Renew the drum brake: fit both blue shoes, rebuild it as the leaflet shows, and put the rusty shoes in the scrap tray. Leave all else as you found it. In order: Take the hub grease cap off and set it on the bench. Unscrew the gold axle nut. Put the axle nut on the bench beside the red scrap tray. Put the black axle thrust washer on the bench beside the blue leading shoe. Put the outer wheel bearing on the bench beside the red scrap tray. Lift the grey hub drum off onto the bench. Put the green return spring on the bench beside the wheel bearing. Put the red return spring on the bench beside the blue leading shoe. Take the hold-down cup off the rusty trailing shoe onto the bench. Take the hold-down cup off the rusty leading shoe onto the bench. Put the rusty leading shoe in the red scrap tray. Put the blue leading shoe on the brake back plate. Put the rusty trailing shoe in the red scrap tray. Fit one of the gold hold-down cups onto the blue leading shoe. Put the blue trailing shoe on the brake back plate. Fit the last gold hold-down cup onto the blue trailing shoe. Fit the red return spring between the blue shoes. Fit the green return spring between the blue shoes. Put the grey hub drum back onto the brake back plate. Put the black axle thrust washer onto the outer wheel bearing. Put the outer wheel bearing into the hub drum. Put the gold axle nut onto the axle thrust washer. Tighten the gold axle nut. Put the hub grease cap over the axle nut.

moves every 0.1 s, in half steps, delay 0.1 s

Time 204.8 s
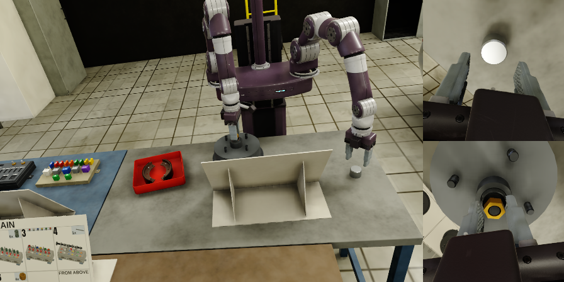C533 R497689546500600501517499599033e494567571 L610709507499600500433500574060e600593544

R498500502500394498500
R498498504500394498500
R500498502500394500500
R500500502500392500500
R500500502500392500500
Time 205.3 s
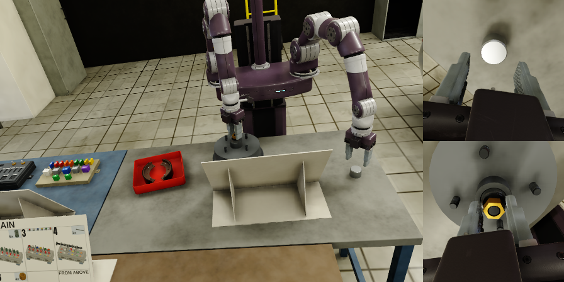C533 R497689546500600501426499567033e494567571 L610709507499600500433500574060e600593544

R498498502500394500500
R498498502500394500500
R498498504500394500500
R500498504500392500500
R500500502500394500500
